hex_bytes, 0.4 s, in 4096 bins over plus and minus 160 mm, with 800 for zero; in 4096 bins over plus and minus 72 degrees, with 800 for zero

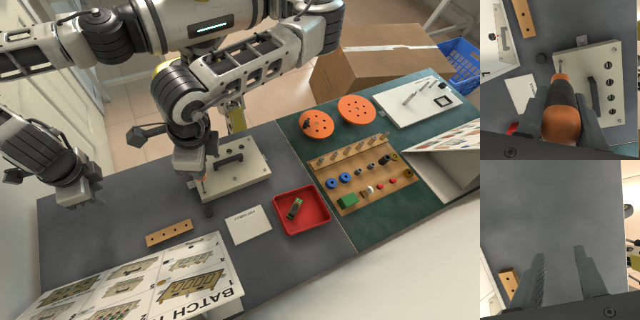R -308 539 191, 0 100 0, -40 0 91, 32. L -66 448 225, 1 100 0, 4 0 100, 29. Base. Camera 1451, 4 88 48, 100 -5 0

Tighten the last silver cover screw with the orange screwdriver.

800800800800800800B488097ED8018117FCDABFCF800800800
